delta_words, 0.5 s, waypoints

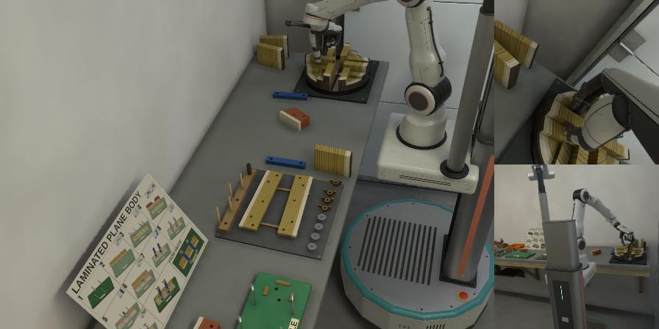R 186 1189 1910, 0 100 2, 34 -2 94, 36, tips 21 38 176, 33 95 178, 9 95 177, -14 57 90, -31 55 82. Base. Camera 2164, -6 68 73, 100 9 0

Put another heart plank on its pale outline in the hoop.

R left 14 up 26 away 10 close 1t500500500i500500500m500500500r500500504l501500502 B500499500
